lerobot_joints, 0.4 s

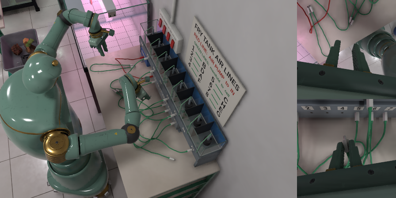R joints 86 8 -86 88 83 -111 103, 562 6 120, 51 -8 -85, 16 -97 19, 12. L joints 104 58 -62 121 158 -135 73, 395 241 322, 13 -13 -98, -70 -71 0, 26. Torso joints 318. Base. Camera 275 -717 1351, 20 49 -85, 93 -35 2
{"right_j1.pos": 85.7, "right_j2.pos": 7.8, "right_j3.pos": -85.8, "right_j4.pos": 88.2, "right_j5.pos": 82.6, "right_j6.pos": -111.2, "right_j7.pos": 102.9, "right_grip.pos": 11, "left_j1.pos": 104.0, "left_j2.pos": 58.5, "left_j3.pos": -61.8, "left_j4.pos": 121.5, "left_j5.pos": 158.1, "left_j6.pos": -135.4, "left_j7.pos": 73.4, "left_grip.pos": 24, "t1.pos": 317.8, "forward.pos": 0.0, "left.pos": 0.0, "turn_left.pos": 0.0}

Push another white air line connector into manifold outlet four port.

{"right_j1.pos": 82.9, "right_j2.pos": -1.4, "right_j3.pos": -87.8, "right_j4.pos": 68.0, "right_j5.pos": 75.3, "right_j6.pos": -105.5, "right_j7.pos": 101.4, "right_grip.pos": 0, "left_j1.pos": 103.9, "left_j2.pos": 58.5, "left_j3.pos": -61.7, "left_j4.pos": 121.4, "left_j5.pos": 158.0, "left_j6.pos": -135.3, "left_j7.pos": 73.3, "left_grip.pos": 24, "t1.pos": 317.7, "forward.pos": 0.0, "left.pos": 0.0, "turn_left.pos": 0.0}
